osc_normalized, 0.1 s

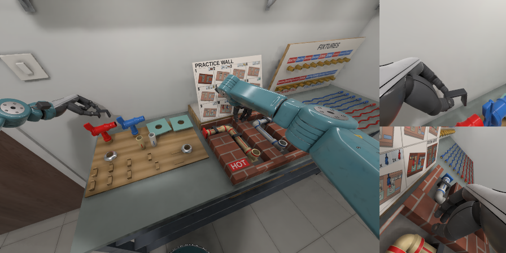R 646 -252 98, -1 -3 -100, 28 -96 2, 11, tips 16 34 124, 24 60 125, 7 60 125. L 611 413 175, 31 -61 -73, -95 -21 -23, 4, tips 15 -33 124, 16 -60 125, 7 -44 65. Base. Head 0 43. Camera 155 0 507, 73 0 -68, 0 -100 0

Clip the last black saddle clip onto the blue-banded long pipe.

[0.000, 0.000, 0.000, 0.000, 0.000, 0.000, 0.76, 0.000, 0.000, 0.000, 0.000, 0.000, 0.000, 0.000, 0.000, 0.000, -0.035, -0.158, 0.024, 0.000, 0.000, 0.000, 1.00, 0.000, 0.000, 0.000, 0.000, 0.000, 0.000, 0.000, 0.000, 0.000, 0.000, 0.000, 0.000, 0.000, 0.000]
